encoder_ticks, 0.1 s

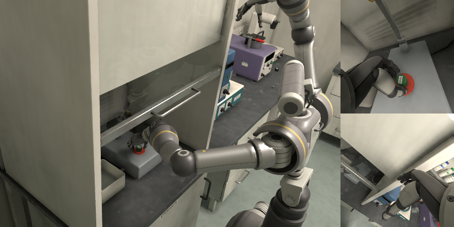R joints 169 15 -81 63 -73 115 -126, 431 -33 736, 0 0 -100, 100 0 0, 81, tips 13 -10 103, 18 89 104, 3 90 105, -11 90 102, -24 88 86. L joints 92 50 -91 90 46 -56 89, 719 253 110, 13 -23 -96, -88 -48 0, 41, tips 13 -11 104, 18 -66 105, 4 -65 105, -10 -62 102, -23 -61 92. Torso joints 218. Camera -70 1201 1111, 46 -70 -54, -79 -60 10
3968,2216,1130,2763,1220,3359,616,81,13,-10,103,18,89,104,3,90,105,-11,90,102,-24,88,86,3100,2619,1008,3071,2572,1405,3058,41,13,-11,104,18,-66,105,4,-65,105,-10,-62,102,-23,-61,92,218

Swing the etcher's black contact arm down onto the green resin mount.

3965,2217,1129,2765,1220,3358,617,81,13,-10,103,18,89,104,3,90,105,-11,90,102,-24,88,86,3127,2631,1008,3099,2566,1384,3041,50,13,-7,105,18,-71,106,4,-70,105,-10,-71,102,-23,-70,92,219
